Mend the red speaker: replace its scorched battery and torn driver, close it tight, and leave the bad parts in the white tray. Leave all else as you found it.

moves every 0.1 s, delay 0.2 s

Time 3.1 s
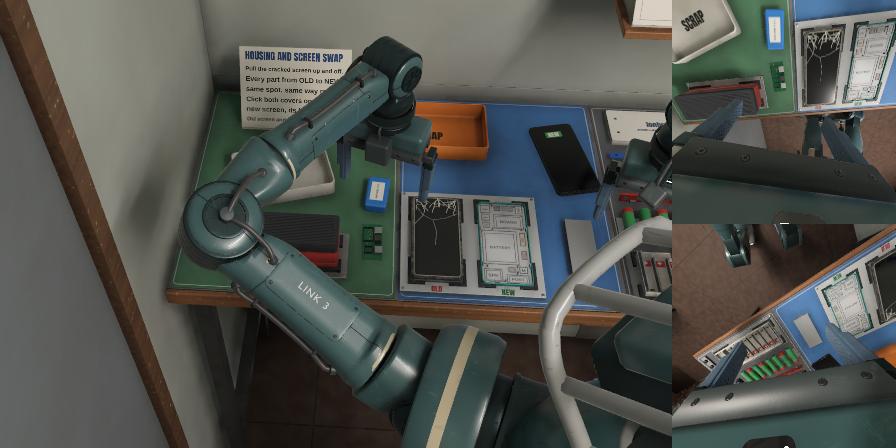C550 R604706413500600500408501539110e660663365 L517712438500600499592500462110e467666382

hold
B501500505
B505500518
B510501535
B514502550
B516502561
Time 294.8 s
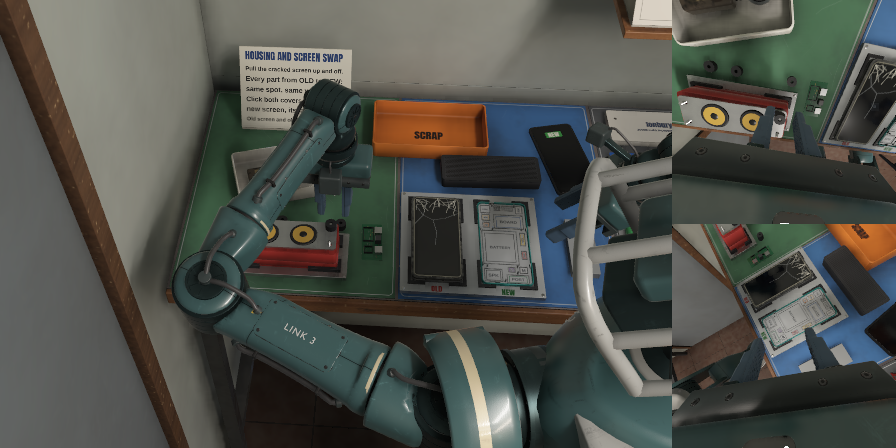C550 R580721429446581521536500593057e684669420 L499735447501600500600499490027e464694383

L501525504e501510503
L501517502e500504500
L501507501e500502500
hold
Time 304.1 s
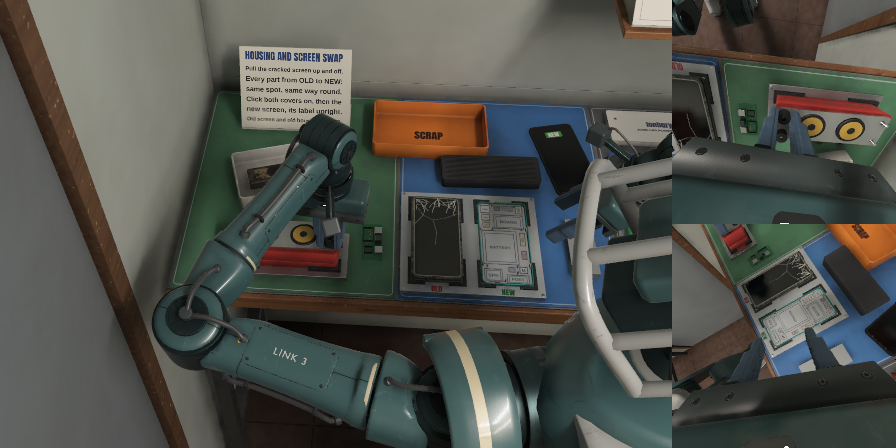C550 R580721429445581521536500593057e684669420 L497738431500600500400500506017e457697369

L500500500501443500500
L500500500501444500500e500497499
L500500501500444499500
L500499501500444499500
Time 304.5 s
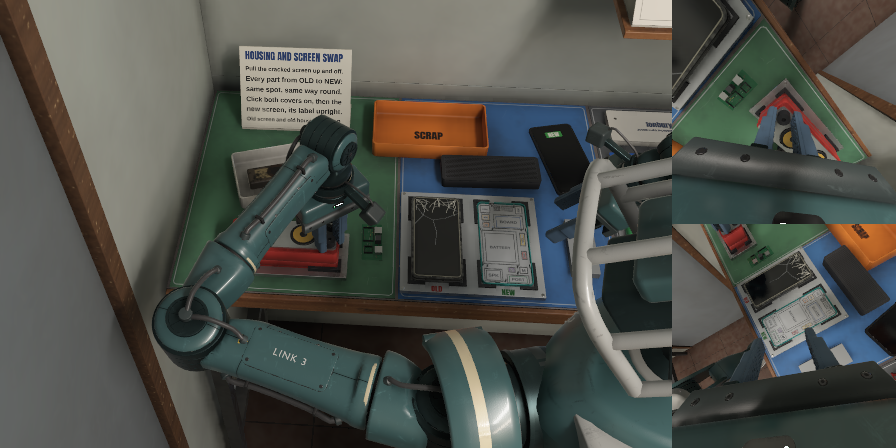C550 R580721429445581521536500593057e684669420 L497738431500600500428500430021e457697369

L500500500500444500500
L500500499500444500500e500496499
L500500500500445500500
L500500500500445500500
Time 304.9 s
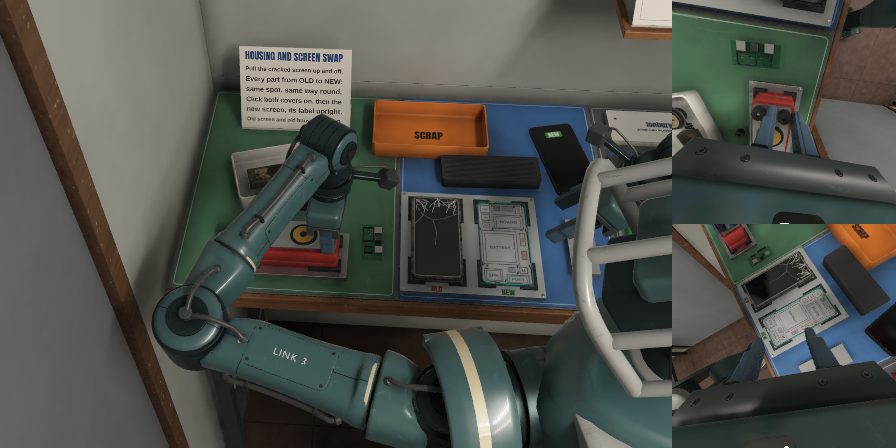C550 R580721429445581521536500593057e684669420 L497738431500600500504500400021e457697369

L500500500500444499500
L500500500500444499500
L500500500500444500500
L500500500500444500500e500498500
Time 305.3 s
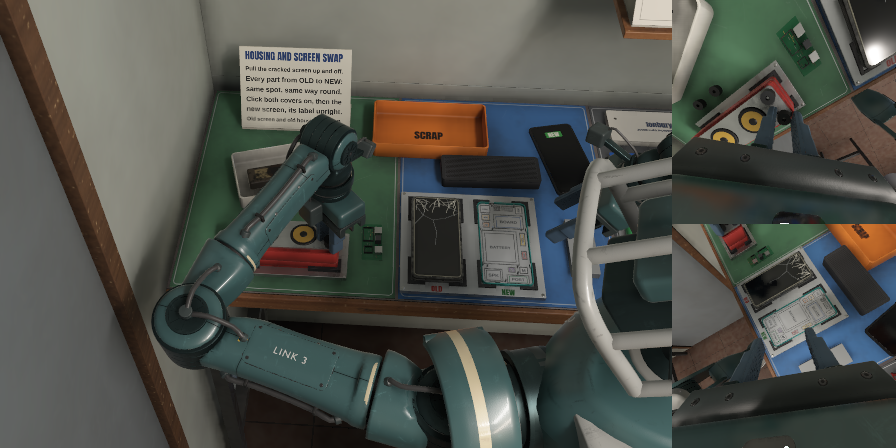C550 R580721429445581521536500593057e684669420 L497738431500600500577500436021e457697369

L500500500501444500500
L500500500501444500500
L500500500500444499500e500497499
L500500500500444499500
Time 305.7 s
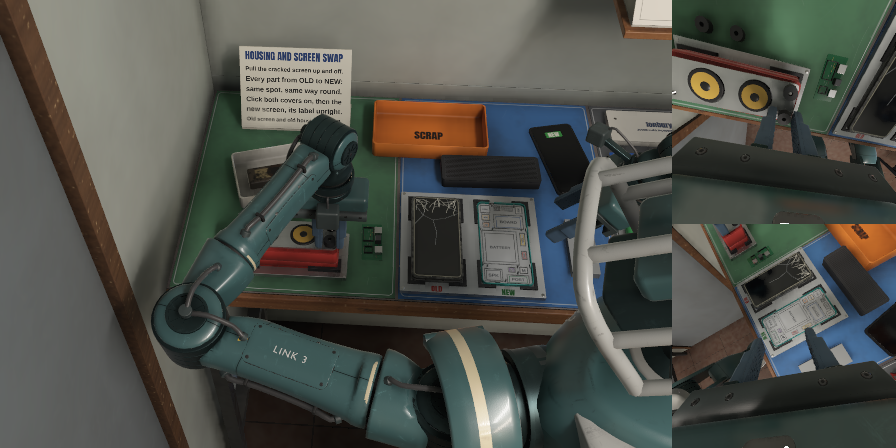C550 R580721429445581521536500593057e684669420 L497738431499600500599501514021e457696369

L500500500500444499500
L500500500500445500500
L500500500500444500500
L500500500501444500500e500497499
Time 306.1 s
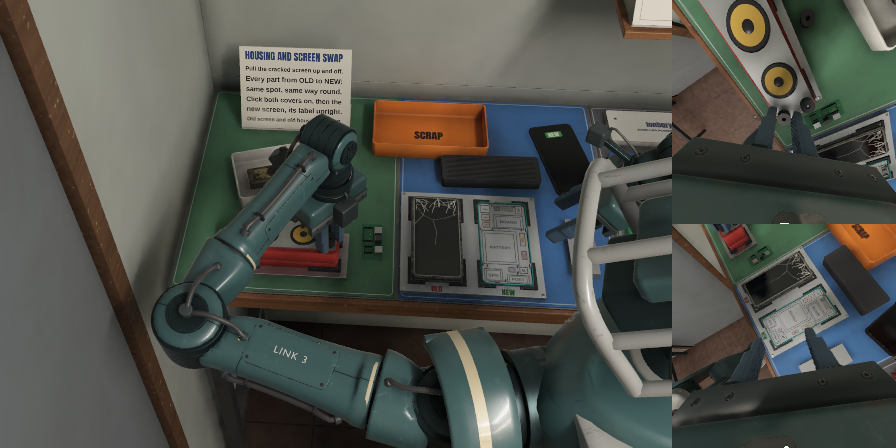C550 R580721429445581521536500593057e684669420 L497738431500600500556500583021e457696369

L500500500501444499500
L500500500500444499500
L500500500500448499500
L500500500500468500500
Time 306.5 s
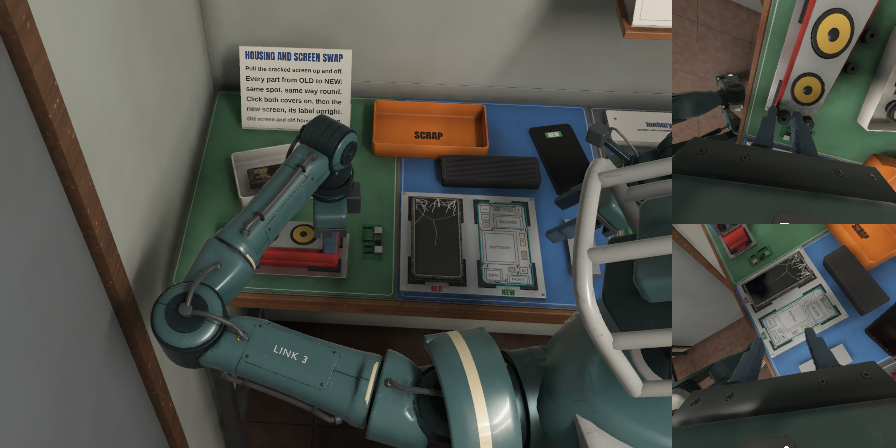C550 R580721429445581521536500593057e684669420 L497738431500600500475500597021e457695369

L500500500500493500490
L500500500500522500500e500496499
L500500500500544500500
L500500500500554501500
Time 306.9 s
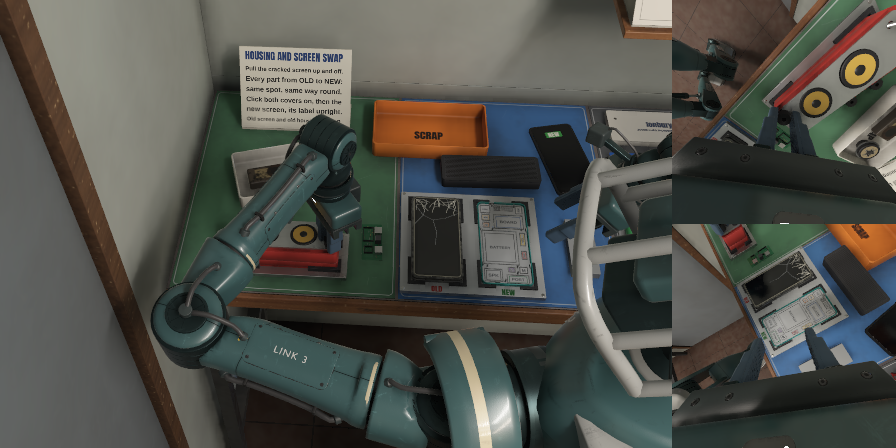C550 R580721429445581521536500593057e684669420 L497738431500600500462500593017e457695368

L500500500500556501500
L500500500500555500490
L500500500500555500500
L500500500500556501500e500499500
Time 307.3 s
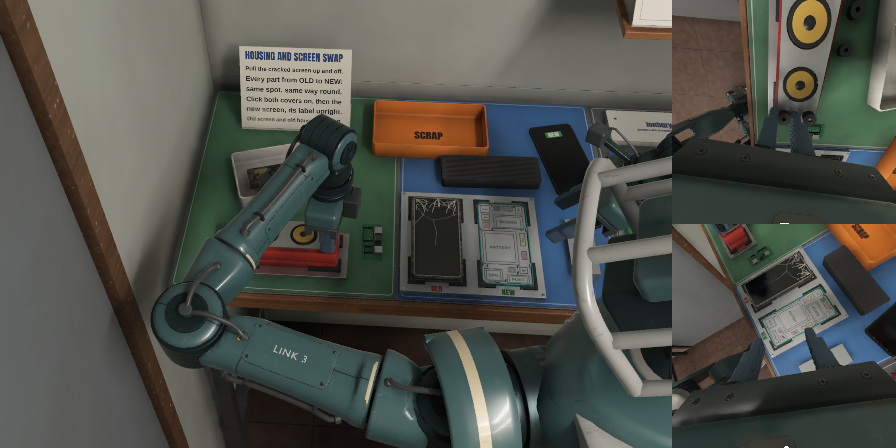C550 R580721429445581521536500593057e684669420 L497738431500600500541500591016e457696369

L500500500500557501500
L500500500500556501500
L500500500500555501500
L500500500500555501500
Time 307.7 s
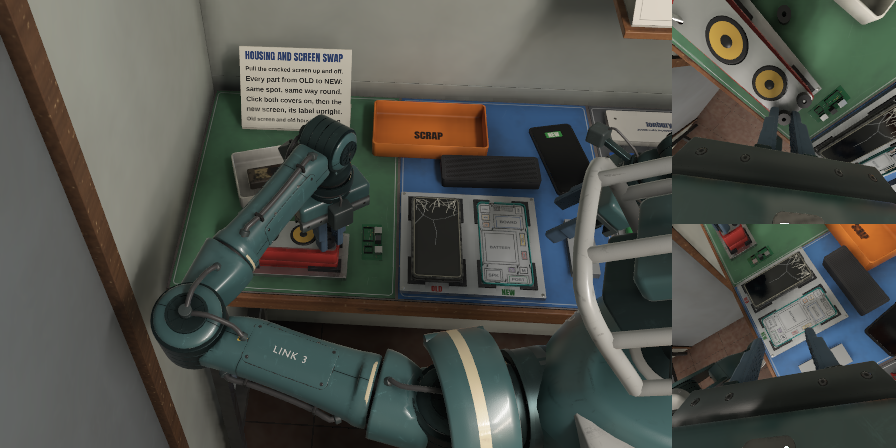C550 R580721429445581521536500593057e684669420 L497738431500600500595500530016e457696369

L500500500500556501500e500499500
L500500500500556501500
L499500500500556501500
L499500500500556501500
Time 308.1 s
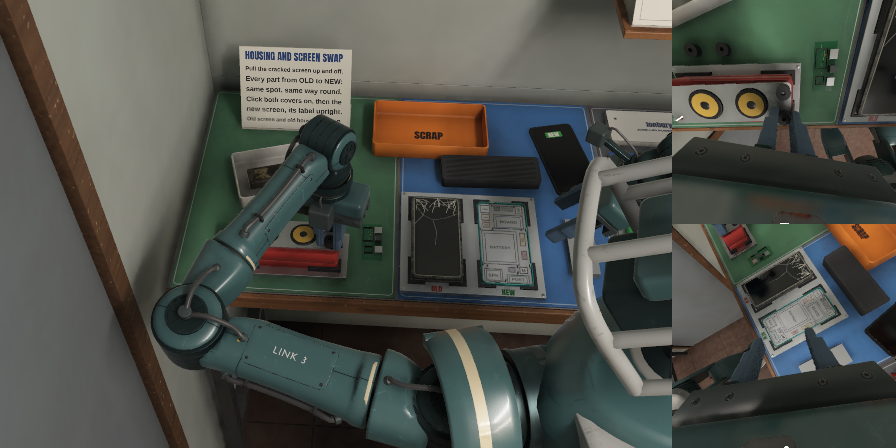C550 R580721429445581521536500593057e684669420 L497738431501600500586499450016e457696369

L499500500501556501500e500499499
L500500500501556501500
L500500500501556501500
L500500501501556501500
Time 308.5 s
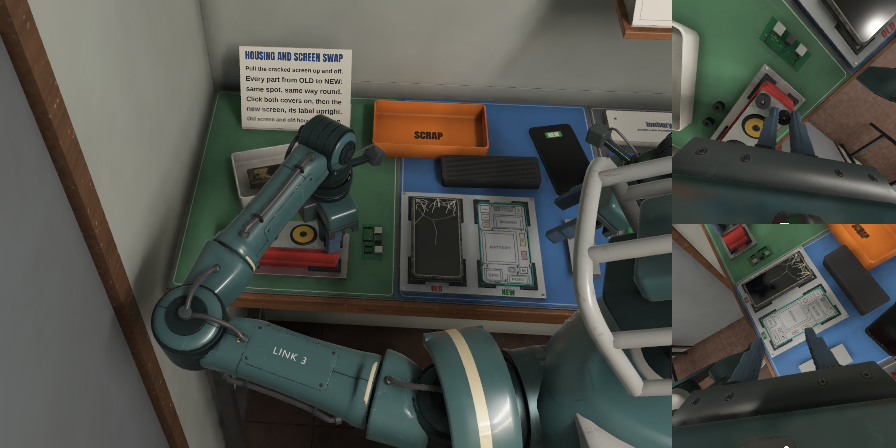C550 R580721429445581521536500593057e684669420 L497738431501600500520500402016e457697369

L500500501501555501500
L500500501501556501500e500497499
L500500500501556501500
L500500500501556501500
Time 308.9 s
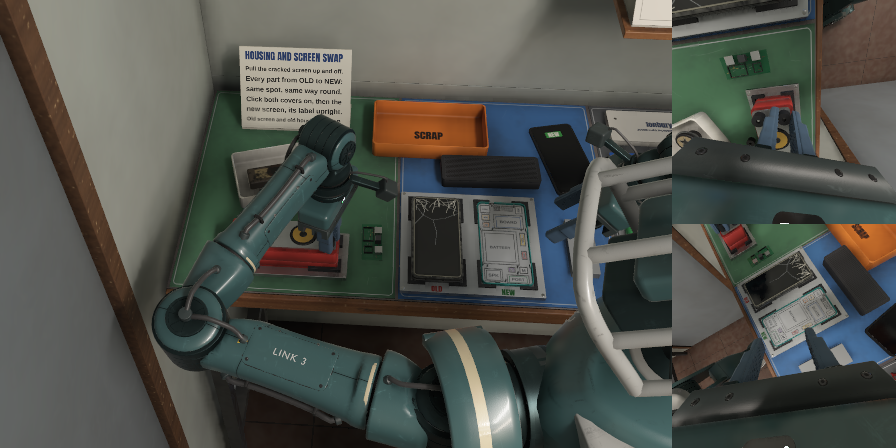C550 R580721429445581521536500593057e684669420 L497738431501600500441500419016e457697369

L500500500500556501500
L500500500500556501500
L500500500500551500500
L500500500501533500500
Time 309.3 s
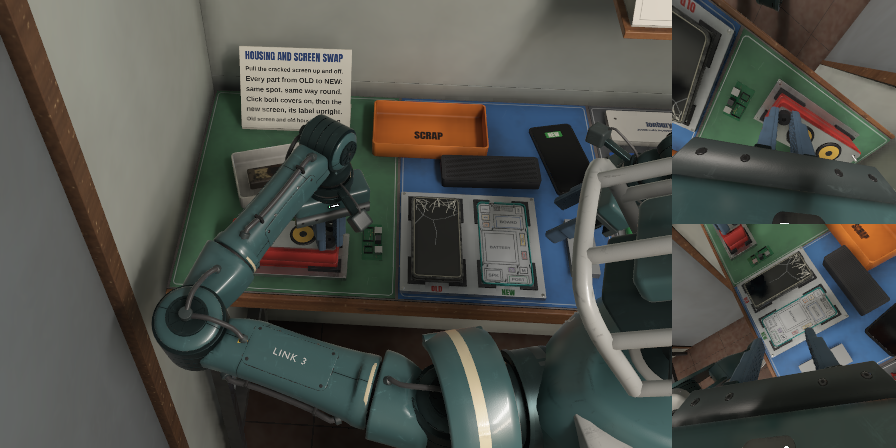C550 R580721429445581521536500593057e684669420 L497738431500600499401500489016e457698369

L500500500501512500500
hold
hold
L500500501500477500510e500497500
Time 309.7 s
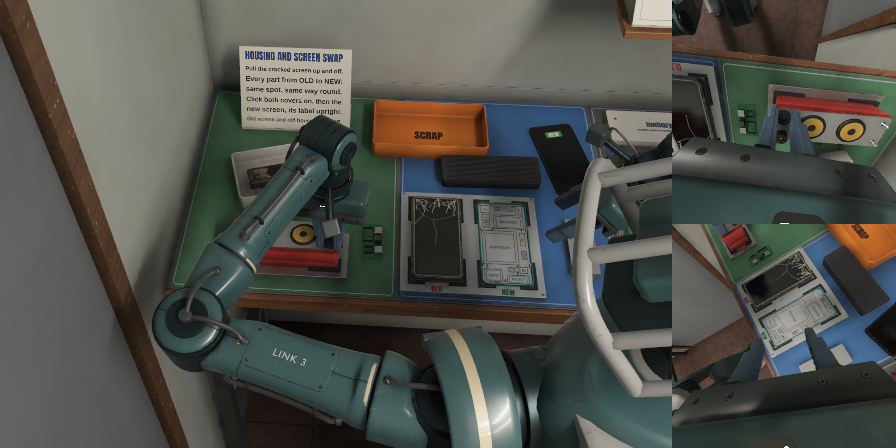C550 R580721429445581521536500593057e684669420 L497738431500600500402500519016e457698369

L500500501500453500505
L500500500501445500500
L500501500501444500500
L500500500500444499500e500498499
